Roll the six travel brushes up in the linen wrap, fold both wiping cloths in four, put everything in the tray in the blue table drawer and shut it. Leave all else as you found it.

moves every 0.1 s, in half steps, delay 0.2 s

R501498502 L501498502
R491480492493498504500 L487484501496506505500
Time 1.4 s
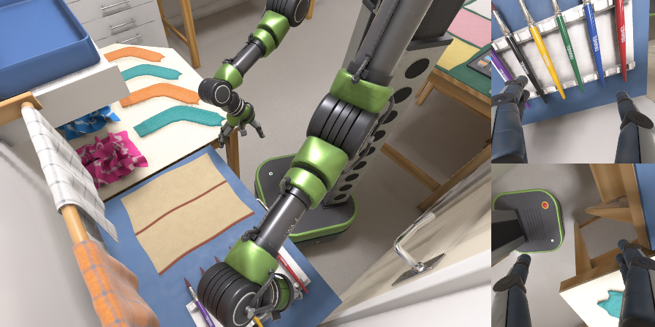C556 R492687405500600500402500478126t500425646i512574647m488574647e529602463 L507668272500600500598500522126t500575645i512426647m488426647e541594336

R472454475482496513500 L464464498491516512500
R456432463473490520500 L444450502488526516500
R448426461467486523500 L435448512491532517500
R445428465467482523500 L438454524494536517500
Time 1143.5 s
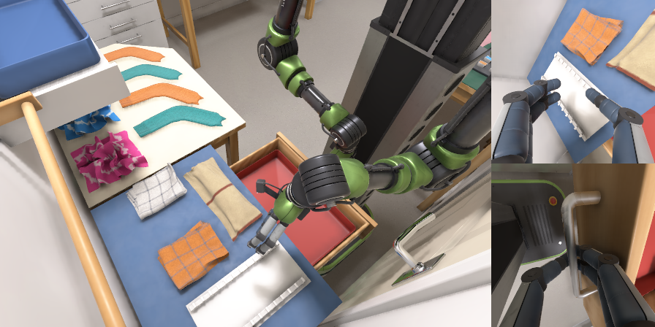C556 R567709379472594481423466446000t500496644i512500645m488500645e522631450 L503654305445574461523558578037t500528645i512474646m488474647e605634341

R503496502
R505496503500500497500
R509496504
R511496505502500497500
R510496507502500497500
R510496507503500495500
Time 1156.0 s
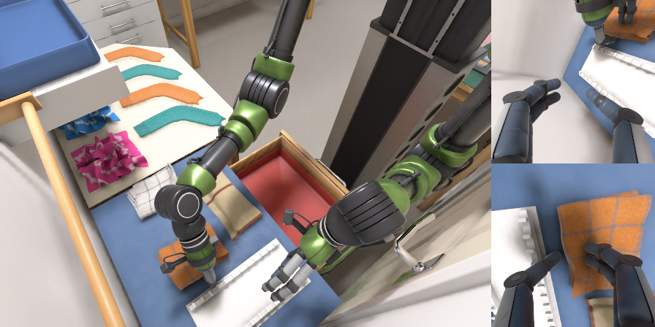C556 R467681295491599494442499582035t500473646i512525647m488526647e509619385 L510642278433557452524577559037t500528645i512474646m488474647e604634342

R500508503
hold
hold
hold
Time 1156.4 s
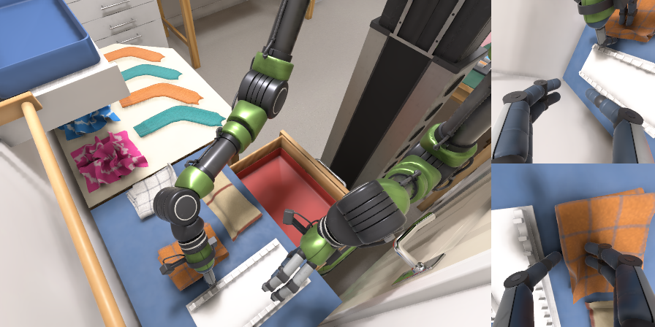C556 R467682295493600495442500582035t500473646i512525647m488525646e508618385 L510642278433557452524577559037t500528645i512474646m488474647e604634342

Rt500504500i500496500m500497501
Rt500505500i500495500
Rt500505500m500496501
Rt500505500i500495500m500496501
Rt500505500i500495500m500496501
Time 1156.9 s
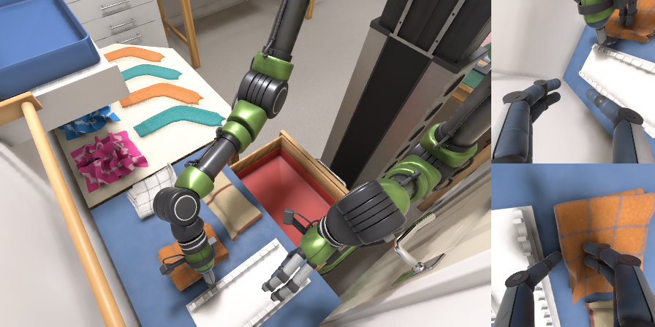C556 R467682295493600495442500582029t500477646i512522647m488523646e507618384 L510642278433557452524577559037t500528645i512474646m488474647e604634342

Rt500505500i500495500m500496500
Rt500505500i500495500m500496500
Rt500505500i500495500m500496500
Rt500505500i500495500
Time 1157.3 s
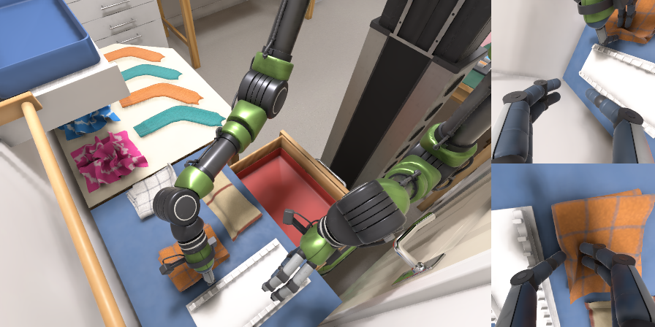C556 R467682295493600495442500582020t500482646i512517647m488520646e507618384 L510642278433557452524577559037t500528645i512474646m488474647e604634342

Rt500505500i500495500m500497501
Rt500506500i500495500m500497501
Rt500506500i500495500m500497501
Rt500507499i500494499m500496500
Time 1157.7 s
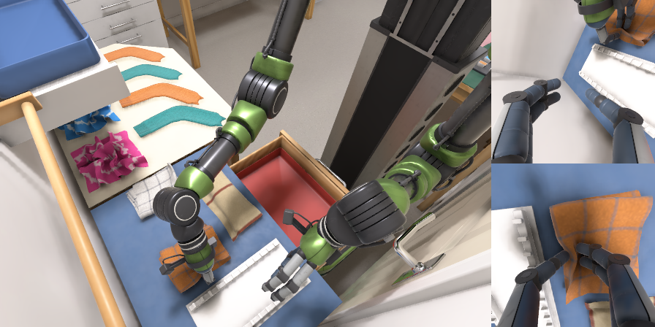C556 R467683295493600495442500582011t500487646i512512647m488516646e507618384 L510642278433557452524577559037t500528645i512474646m488474647e604634342

Rt500507499i500494499m500496500
Rt500503498i500494499m500495500
Ri500494499
Rt500507497i500496498m500498499
Rt500512496i500494497m500496498
